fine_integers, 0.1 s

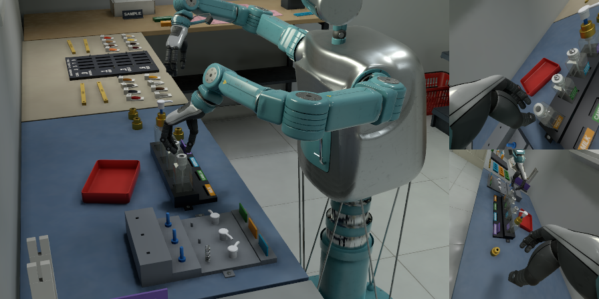R 451 -421 217, 0 0 -100, 64 76 0, 54, tips 15 12 125, 24 81 126, 7 81 126. L 556 66 160, 1 0 -100, -94 34 -1, 19, tips 15 -30 125, 24 -64 125, 7 -64 125. Base. Camera 861 1461 839, -26 -86 -43, -96 29 0
45116,-42101,21738,-10783,-29502,34,5442,1480,1185,12451,2430,8115,12569,688,8140,12556,55624,6591,16045,-18022,25669,-82,1915,1503,-2961,12488,2350,-6358,12548,651,-6394,12522,0,0,0

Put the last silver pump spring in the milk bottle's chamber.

45099,-42104,21770,-10787,-29505,45,5481,1493,1086,12450,2428,8135,12570,685,8150,12554,55772,12015,15240,-18031,25680,-11,1968,1511,-2942,12491,2343,-6349,12549,652,-6432,12528,2,-7,0
